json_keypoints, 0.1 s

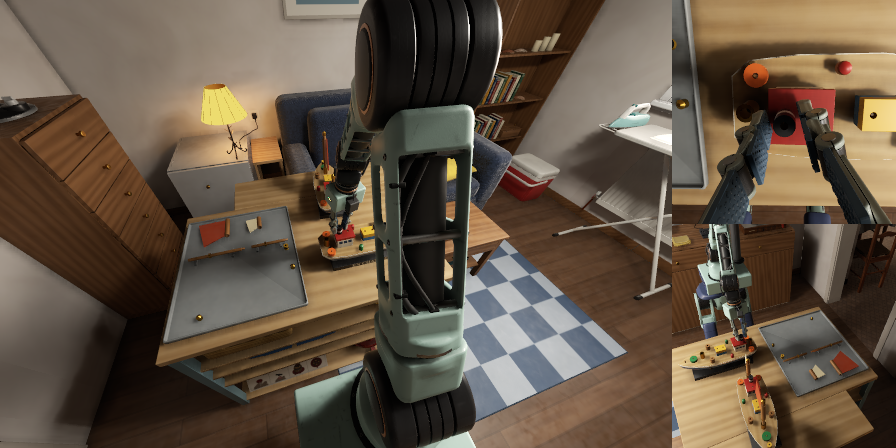R 512 -45 988, 17 4 -99, 25 -97 0, 29. Base. Head -16 45. Camera -1 113 1532, 68 -19 -71, -27 -96 0
{"arm": {"points": [491.9, -50.1, 1106.0, 505.7, -21.2, 987.9, 517.9, -68.2, 987.8]}, "base": [0.0, 0.0, 0.000], "head": [-0.277, 0.785]}

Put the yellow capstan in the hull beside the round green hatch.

{"arm": {"points": [492.7, -47.4, 1136.0, 506.3, -18.4, 1017.9, 518.9, -65.3, 1017.8]}, "base": [-0.1, 0.0, 0.000]}
